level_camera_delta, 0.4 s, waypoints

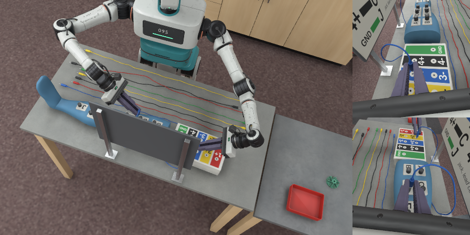R -82 1266 728, 67 67 -31, -42 -1 -91, 11. L 217 1318 584, -79 61 10, 14 2 99, 11. Base. Camera 1449, 7 87 48, 100 -8 0

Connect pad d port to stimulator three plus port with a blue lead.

R510506503497500492489 L498511500504497509489 B500500500
